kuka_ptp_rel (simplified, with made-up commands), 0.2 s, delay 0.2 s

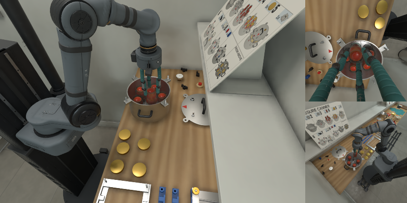R joints -10 -49 10 107 -21 74 -114, 371 291 196, 0 0 -100, -46 -89 0, 50. Torso joints 711. Base. Camera 597 -248 712, -27 65 -72, 94 34 -4

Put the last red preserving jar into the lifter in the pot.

PTP_REL {A1 0.48, A2 -0.69, A3 2.27, A4 2.41, A5 1.73, A6 -5.65, A7 1.95}
GRIP(39.7)
